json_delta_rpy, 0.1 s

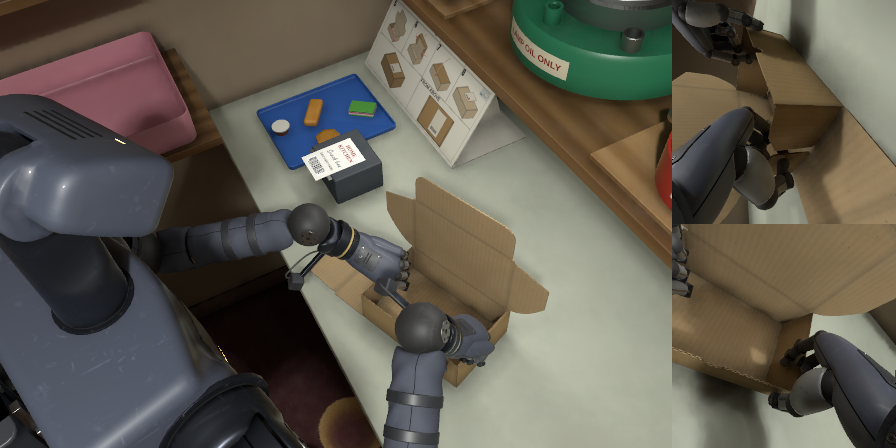R 442 -123 60, -13 1 -99, 99 -8 -13, 22, tips 14 26 126, 18 81 126, 6 46 64, -10 43 56, -21 42 51. L 508 74 29, 58 5 -81, -9 100 -1, 0, tips 15 -37 106, 19 -49 108, 7 -45 62, -10 -43 56, -22 -41 51. Base. Camera 42 -448 1064, 35 52 -78, 76 -65 -10

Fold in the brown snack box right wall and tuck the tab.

{"right": {"grip": 0.24, "index": {"index_x": -1.0, "index_y": 1.8, "index_z": -0.3}}}
